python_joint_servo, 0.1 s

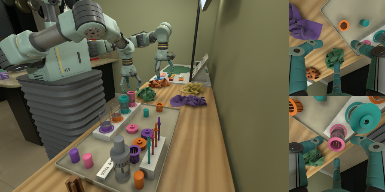R joints 111 -9 -109 98 -93 72 69, 369 152 155, 1 9 -100, -98 -20 -2, 71, tips 0 -43 146, 38 22 147, -38 22 146. L joints 99 40 -87 89 -125 122 -91, 541 243 229, 0 0 -100, -15 -99 0, 72, tips 0 44 146, 38 -22 146, -38 -22 146. Torso joints 404. Base. Camera 739 -537 431, -35 85 -39, 93 37 -2
right.servo_j([1.931, -0.155, -1.902, 1.713, -1.621, 1.255, 1.201])
right.gripper.move(0.071)
right.move_thumb(0.000, -0.043, 0.146)
right.move_index(0.038, 0.022, 0.147)
right.move_middle(-0.038, 0.022, 0.146)
left.servo_j([1.725, 0.701, -1.526, 1.553, -2.186, 2.124, -1.595])
left.gripper.move(0.072)
left.move_thumb(0.000, 0.044, 0.146)
left.move_index(0.038, -0.022, 0.146)
left.move_middle(-0.038, -0.022, 0.146)
torso.move(0.404)
base.move(0.000, 0.000, 0.000)

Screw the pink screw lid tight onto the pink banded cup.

right.servo_j([1.956, 0.081, -1.828, 1.917, -1.636, 1.117, 0.938])
right.gripper.move(0.072)
right.move_thumb(0.000, -0.044, 0.146)
left.gripper.move(0.073)
left.move_index(0.038, -0.023, 0.146)
left.move_middle(-0.039, -0.023, 0.146)
